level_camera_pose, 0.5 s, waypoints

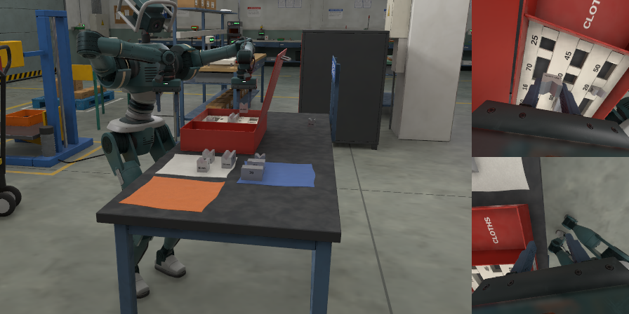R -279 341 1865, 0 100 0, -100 0 0, 59. L 38 350 2024, 0 100 0, -99 0 11, 35. Base. Camera 503, 0 28 96, 100 -1 0
R430585716500600500400500500059 L510587756500600500401500511035 B500500500

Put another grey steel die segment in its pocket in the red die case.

L512597740500600499401500517000
